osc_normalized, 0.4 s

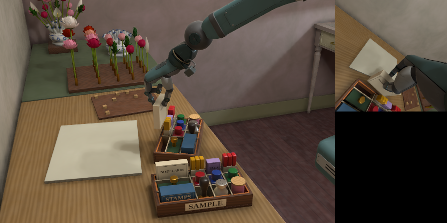R 426 532 189, 13 -4 -99, 43 90 2, 8, tips 15 30 125, 15 62 125, 6 44 70. Base. Camera -547 720 637, 88 -19 -44, -23 -97 -2

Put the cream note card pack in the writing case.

[-0.033, -0.033, -0.036, -0.039, -0.025, 0.054, 1.00, 0.000, 0.000, 0.000, 0.000, 0.000, 0.000, 0.000, 0.000, 0.000, 0.000, 0.000, 0.000]
